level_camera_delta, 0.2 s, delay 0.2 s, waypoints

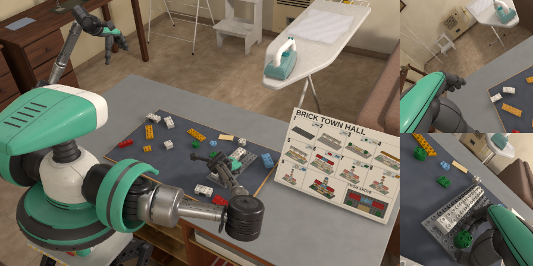R 15 1111 1046, -3 100 3, 42 -2 91, 34, tips 14 22 124, 24 70 125, 5 71 125, -10 43 56, -22 42 51. L -376 701 1344, 0 100 0, -48 0 -88, 96, tips 15 12 123, 21 -106 124, 4 -106 125, -13 -107 122, -28 -104 102. Base. Camera 1148, -5 64 77, 100 8 0

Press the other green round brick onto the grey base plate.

R489470521500489499509t501496500i500506500m501505500r500499508l501498506 L500500500500500500500 B500500500
